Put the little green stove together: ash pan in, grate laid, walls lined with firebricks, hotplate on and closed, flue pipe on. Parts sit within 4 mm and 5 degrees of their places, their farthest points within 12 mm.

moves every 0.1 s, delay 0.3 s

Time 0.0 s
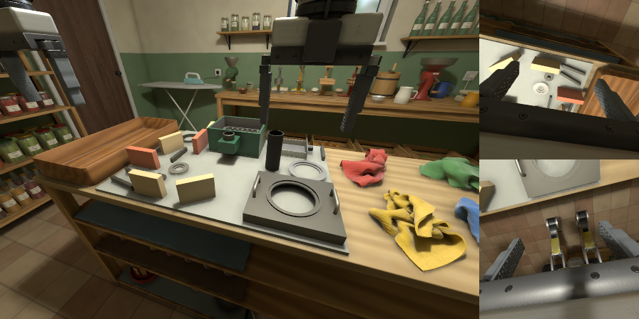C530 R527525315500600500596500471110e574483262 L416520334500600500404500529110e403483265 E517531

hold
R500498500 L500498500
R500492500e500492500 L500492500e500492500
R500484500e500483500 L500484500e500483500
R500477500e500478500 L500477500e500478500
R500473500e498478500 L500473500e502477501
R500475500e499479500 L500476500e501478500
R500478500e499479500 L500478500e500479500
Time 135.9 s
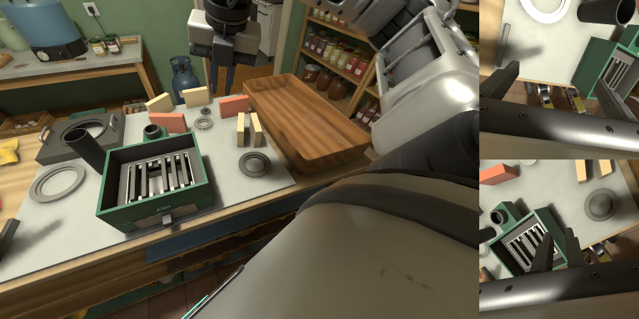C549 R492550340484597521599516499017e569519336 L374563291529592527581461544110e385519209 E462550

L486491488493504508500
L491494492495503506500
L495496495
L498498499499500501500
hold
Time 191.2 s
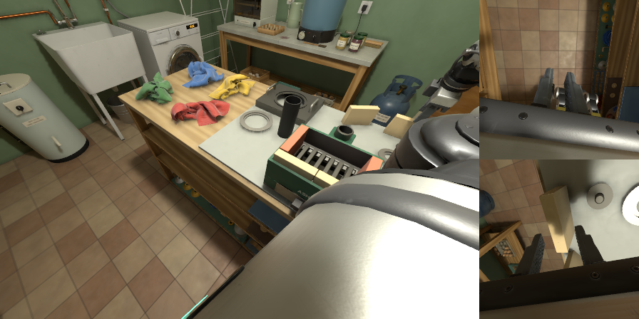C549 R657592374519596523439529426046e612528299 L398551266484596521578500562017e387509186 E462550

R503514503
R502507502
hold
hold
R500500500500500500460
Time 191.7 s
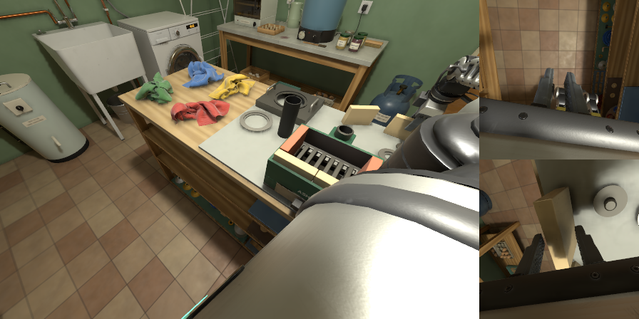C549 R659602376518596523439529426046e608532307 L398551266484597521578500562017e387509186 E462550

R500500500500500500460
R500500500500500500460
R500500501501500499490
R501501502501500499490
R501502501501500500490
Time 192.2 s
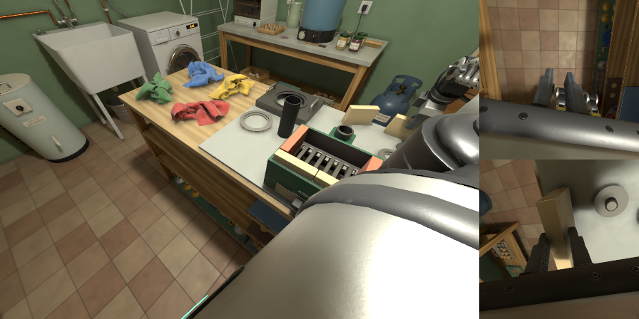C549 R659602376518596522439529426028e607533308 L398551266484597521578500562017e387509186 E462550

hold
hold
hold
hold
hold
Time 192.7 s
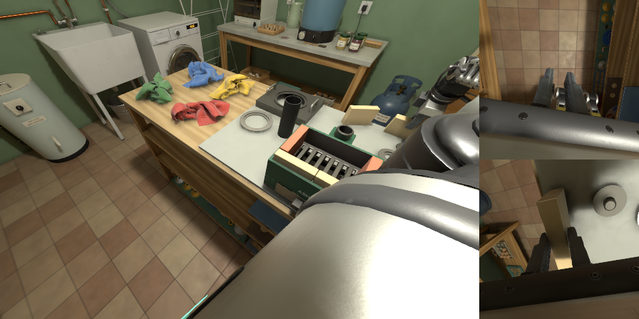C549 R659602376518596523439529426026e608533307 L398551266484597521578500562017e387509186 E462550

R500492501
R498483500500500499500e508497487
R489475492499500500490
R477470485499500502490
R466470479498500502490
R459472475497500503500
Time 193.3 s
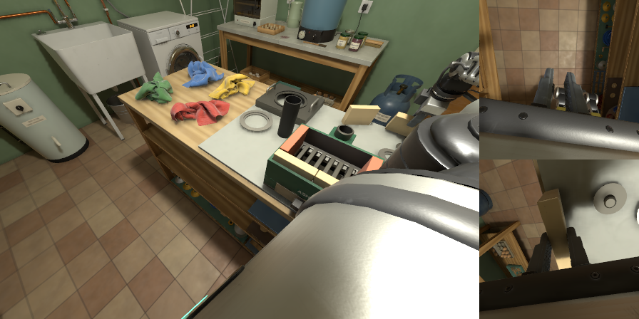C549 R659598376518596522440529426024e609531304 L398551266484597520578500562017e387509186 E462550

R455475472496500503500e510486464
R454478471496501503500
R453481471496501504500
R453481471496500504500
R453481471496500504500e502494477
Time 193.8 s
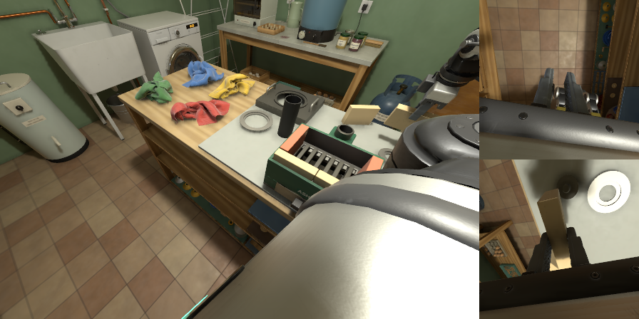C549 R643585366515597519439524425024e617523285 L398550266484597521578500562017e387509186 E462550

R453481471496500504500
R453481472496500504500
R453481471495500504500
R452482471495500504500
R452483471496500504500e500498491
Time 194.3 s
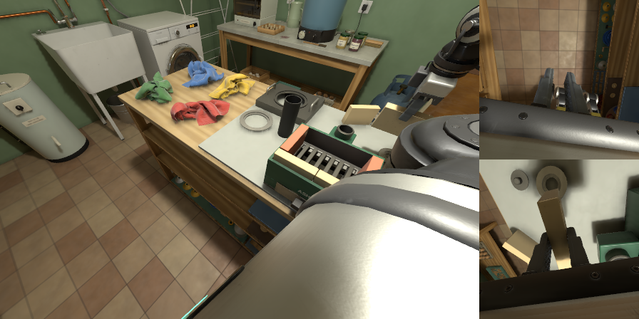C549 R616574350509599511437515424024e618518272 L398550266484597521578500562017e387508186 E462550

R454485471496500504500e500501494
R458489473496500504500
R468497480496501503500
R479504487
R489505494498500502500
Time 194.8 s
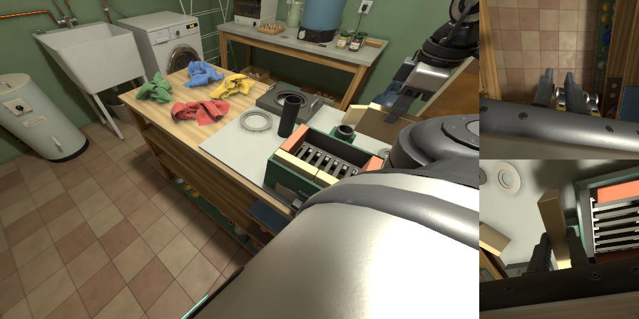C549 R592565335504600505436506423024e618516266 L398550266484597521578500562017e387509186 E462550

hold
hold
hold
R499503498
R499509497500500501500
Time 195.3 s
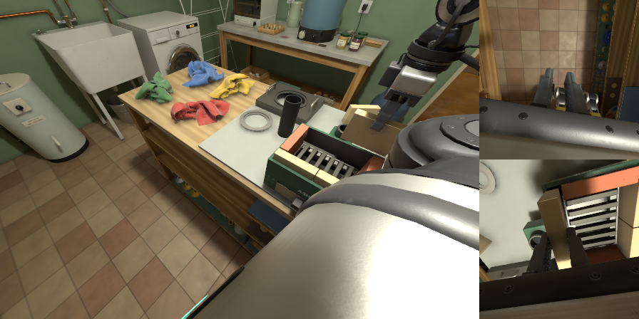C549 R582565329501600500436501423024e618515266 L398550266484597521578500562017e387508186 E462550

R499517498
R500522499
R500525500
R501525500e501505502
R501523500
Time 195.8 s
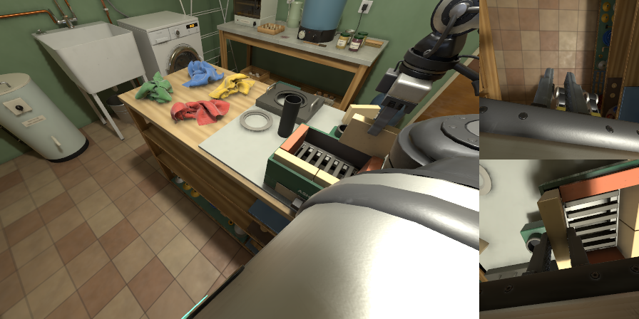C549 R582569328500600501436500423024e618515265 L398550266484597521578500562017e387508186 E462550

R501520500
R500516500
R500512500
R500506500
hold
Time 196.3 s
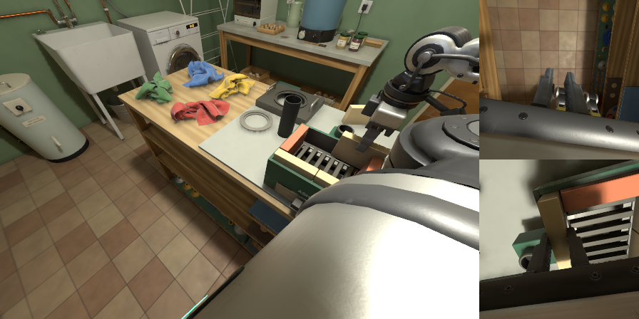C549 R582583328500600500436500423024e618517266 L398550266484597521578500562017e387509186 E462550

hold
R500502499500500500514
hold
R500501500
hold
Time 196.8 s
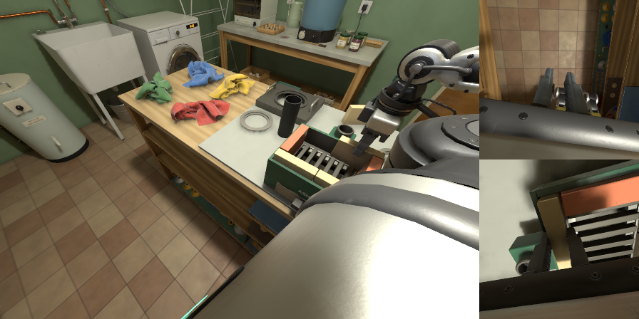C549 R582586329500600500436500423024e618517267 L398550266484597521578500562017e387509186 E462550

R500498500
R500490500
R501480501500499500500
R503477506500498499500e501502500
R508480513501497498508e500502507
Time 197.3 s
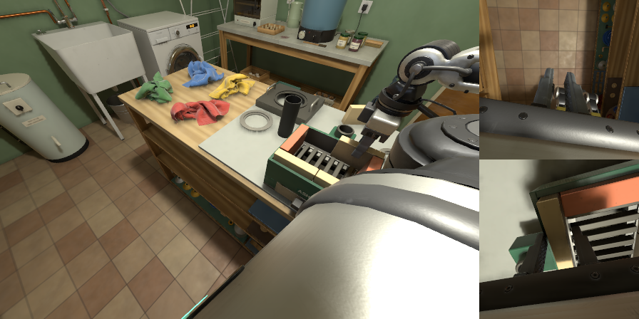C549 R582586328500600500436500423038e618517267 L398550266484597521578500562017e387509186 E462550

R515488527501493497500e499501520
R523495540501489495500e498501530
R526501548501487494500e497503535
R528504549500487493500e495504537
R528506549500487493500e493506538
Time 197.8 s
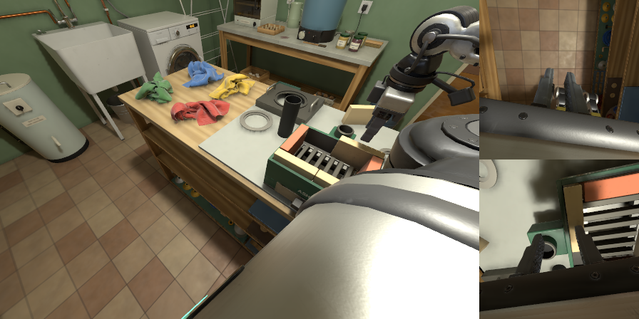C549 R587576337503600502442503418046e618517270 L398550266484596521578500562017e387508186 E462550

R528508550500487493500
R528508550501486493500
R528508550501486493500
R529508550500487492500
R529509550499487492500
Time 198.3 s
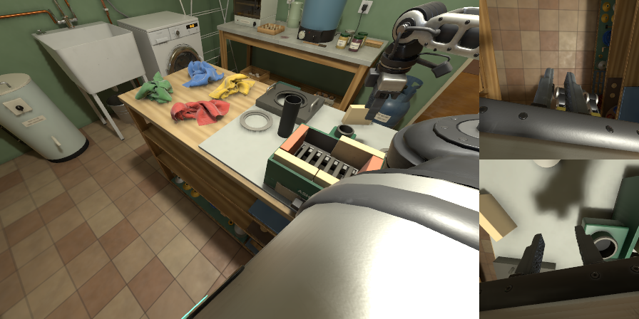C549 R602579363514599503464508407046e615520290 L398550266484596521578500562017e387508186 E462550

R528511549499487493500
R527513544500489493500
R521514532500492495500
R514514520500495496500
R508508510
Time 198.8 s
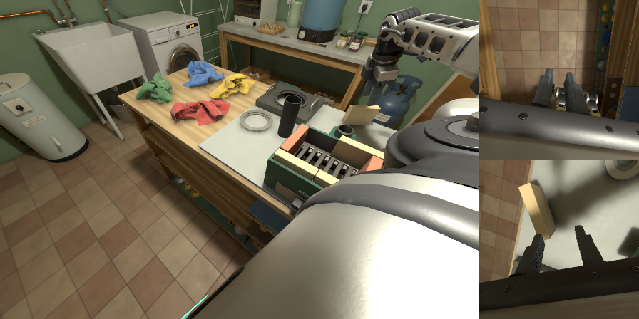C549 R615583387523597506486509401046e604527311 L398550266484596521578500562017e387509186 E462550

hold
hold
R500500500
R501502500
R504508500
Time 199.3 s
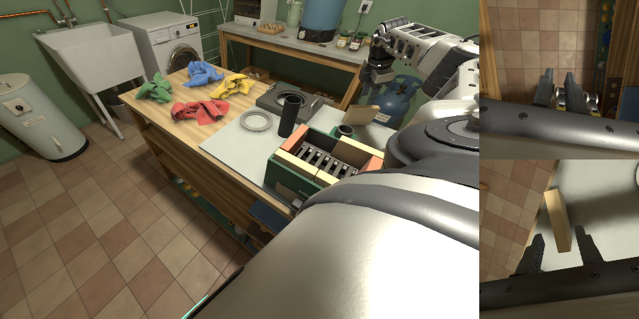C549 R622589396528596507495509401046e596533321 L398550266484597521578500562017e387509186 E462550

R507515501
R508521501
R507523502
R506519501
R504514501
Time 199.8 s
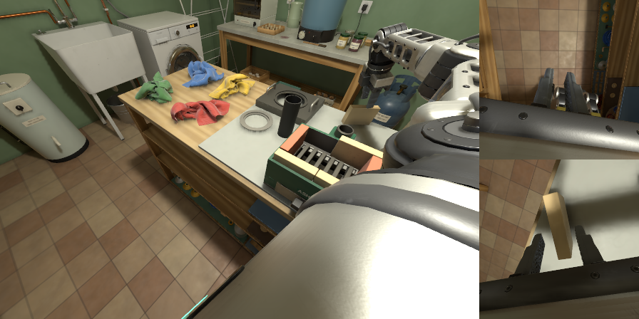C549 R624592396528596507495509401046e595534322 L398550266484597521578500562017e387509186 E462550

R503507500
hold
R500500500
R500500500499500500460
R499500501499500500460
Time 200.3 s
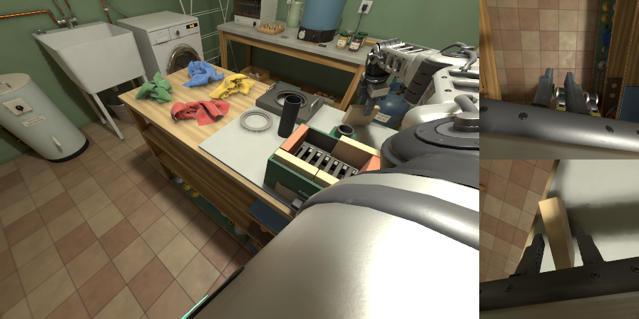C549 R626601397528596507495509401046e592537324 L398550266484597521578500562017e387508186 E462550

R499500501500500500468
hold
hold
hold
R500491501
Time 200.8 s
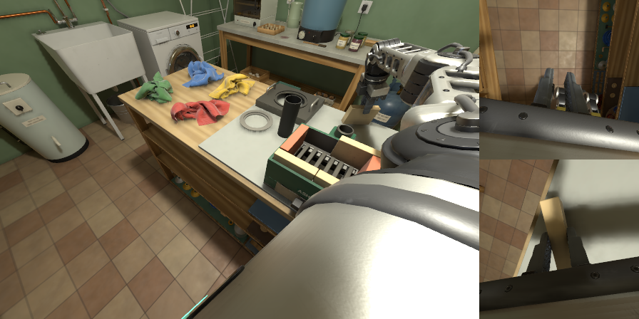C549 R626601397528596506495508400024e591538325 L398550266484597521578500562017e387509186 E462550

R499479500
R496465495500502500500
R488456490500504501500
R478457482500506501500
R471463475499508501500
R465471471499510502500
